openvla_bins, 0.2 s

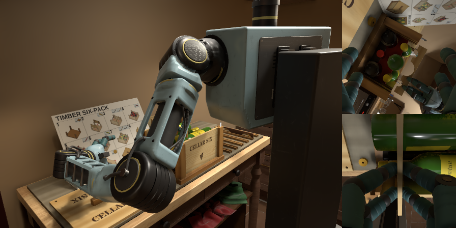R 24 53 1000, 3 96 27, 70 -22 68, 0, tips 18 -7 130, 19 9 130, -19 8 131, -19 -7 130. L -204 143 871, 32 5 95, -30 -94 15, 100, tips 19 58 131, 19 -58 131, -19 -58 131, -19 58 131. Base. Camera 533, -3 -96 -27

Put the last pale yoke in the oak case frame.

127 131 129 130 129 124 0 128 128 128 128 128 128 128 128 128 128 128 128 128 128 128 128 128 128 228 128 128 128 128 128 128 128 128 128 128 128 128 128 128 128
